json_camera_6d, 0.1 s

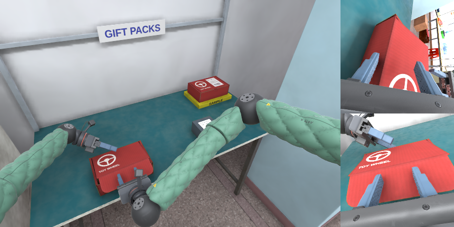R -166 238 767, -45 -27 85, 88 -28 38, 56. L -260 162 895, 89 36 27, 35 -18 -92, 68. Base. Camera 773, 1 -79 -61
{"right": {"position": [-0.166, 0.238, 0.767], "rotation": [-0.140, -0.923, -0.360, 0.883, -0.280, 0.376], "gripper": 0.056}, "left": {"position": [-0.260, 0.162, 0.895], "rotation": [0.284, -0.916, 0.284, 0.348, -0.178, -0.920], "gripper": 0.068}, "base": [0.000, 0.000, 0.000]}

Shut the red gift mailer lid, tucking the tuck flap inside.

{"right": {"position": [-0.174, 0.238, 0.780], "rotation": [-0.130, -0.918, -0.375, 0.883, -0.280, 0.377], "gripper": 0.056}, "left": {"position": [-0.261, 0.163, 0.894], "rotation": [0.292, -0.917, 0.272, 0.344, -0.165, -0.925], "gripper": 0.068}, "base": [0.000, 0.000, 0.000]}
